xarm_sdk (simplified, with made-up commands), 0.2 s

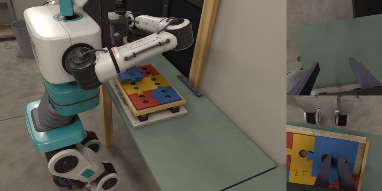R 333 32 107, -7 8 -99, 10 99 7, 17. L 422 315 131, 0 0 -100, 99 -11 0, 80. Base. Camera -125 -842 707, 42 68 -60, 87 -50 5
right.set_servo_cartesian([333.0, 31.9, 107.3, 176.1, -4.7, 174.4])
right.set_gripper_position(111)
left.set_servo_cartesian([422.3, 314.7, 131.0, -179.9, -0.2, 84.0])
left.set_gripper_position(534)
base.move(0.0, 0.0, 0.0)

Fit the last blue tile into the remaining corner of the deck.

right.set_servo_cartesian([339.4, 66.5, 98.3, 175.2, -4.5, 174.3])
right.set_gripper_position(104)
left.set_servo_cartesian([422.3, 314.4, 131.1, -179.8, -0.1, 83.9])
base.move(0.1, 0.0, 0.0)
